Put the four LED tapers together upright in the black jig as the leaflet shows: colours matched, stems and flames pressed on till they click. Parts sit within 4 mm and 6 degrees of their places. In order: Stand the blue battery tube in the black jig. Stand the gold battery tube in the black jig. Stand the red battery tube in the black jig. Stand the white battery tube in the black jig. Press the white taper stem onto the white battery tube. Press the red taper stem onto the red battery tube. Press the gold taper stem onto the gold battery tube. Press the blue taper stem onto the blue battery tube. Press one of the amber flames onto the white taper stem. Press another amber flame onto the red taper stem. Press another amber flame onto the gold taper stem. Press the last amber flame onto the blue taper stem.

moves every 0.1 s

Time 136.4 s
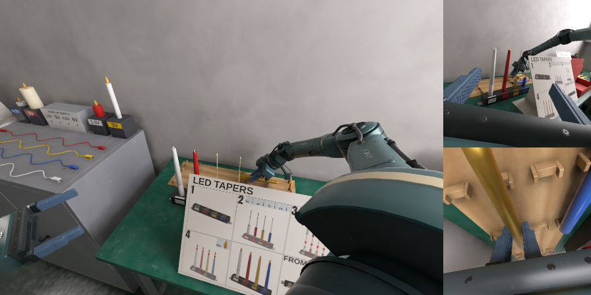C534 R535643402445582515473500404017e581551337 L420584320581492558558504419110e379552222 E461534

R496476495501493497500e507482499
R493476493502489495500
R492478491503485494500
R492479490503483494500
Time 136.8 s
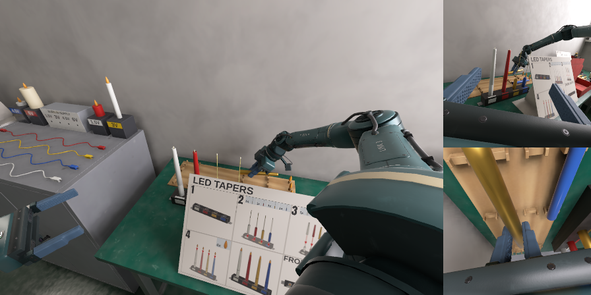C534 R533634400448585511485503401017e584544336 L420584320581492558558504419110e380552222 E461534

R492481491503482494500
R492483492504482493500
R493484492504482494500
R493485492504483494500
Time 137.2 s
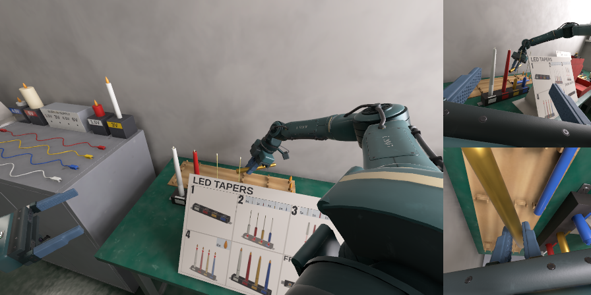C534 R529625396455590502515509402017e584541336 L420584320581492558558504419110e379552222 E461534

R494486492505483494500
R494487493505482495500
R494487493505482495500
R493487494505482495500
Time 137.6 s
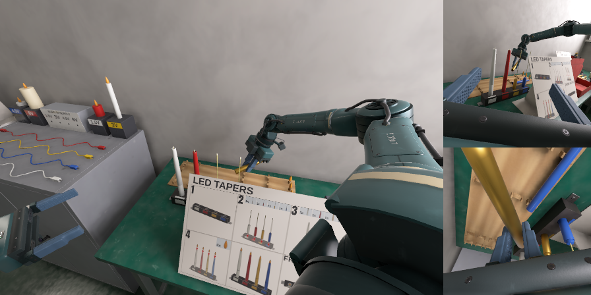C534 R527620394462592498537513408017e584538336 L420584320581492558558504419110e379552222 E461534

R493486494506483496500
R494486494506483497500
R494487493506482497500
R493487494507482497500
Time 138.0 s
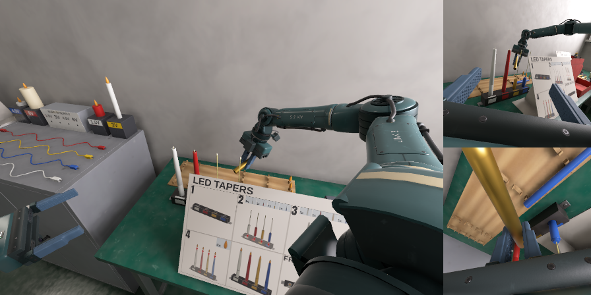C534 R524613391469595497563518424017e584537335 L420584320581492558558504419110e379552222 E461534

R493487494507482497500e501492498
R494486495507483497500
R493486495507483498500
R493487494507482499500
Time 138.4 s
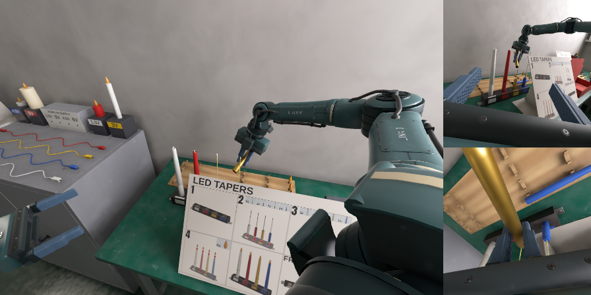C534 R521608389473596499580522445017e585534335 L420584320581492558558504419110e379552222 E461534

R493487495507482499500
R494487495507482499500
R493487495507483500500
R493487495507483500500
